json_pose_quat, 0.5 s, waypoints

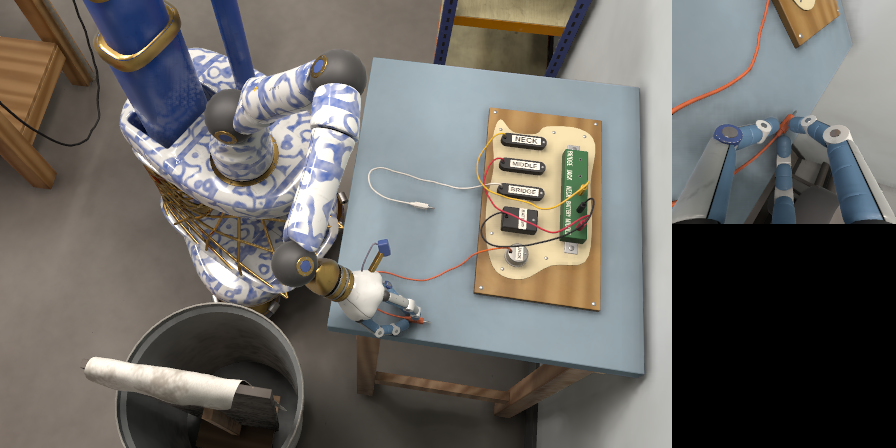R 595 -136 19, 69 32 -65, 66 -65 39, 15, tips 0 -15 146, 13 7 147, -14 8 146. Base. Camera 707 -436 1163, -26 29 -92, 80 60 -3
{"arm": {"position": [0.595, -0.136, 0.019], "rotation": [0.022, 0.804, 0.421, 0.421], "gripper": 0.015, "thumb": [0.000, -0.015, 0.146], "index": [0.013, 0.007, 0.147], "middle": [-0.014, 0.008, 0.146]}, "base": [0.000, 0.000, 0.000]}

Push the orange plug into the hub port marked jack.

{"arm": {"position": [0.595, -0.136, 0.016], "rotation": [0.020, 0.801, 0.427, 0.420], "gripper": 0.002, "thumb": [0.000, -0.009, 0.145], "index": [0.007, 0.004, 0.145], "middle": [-0.008, 0.004, 0.144]}}
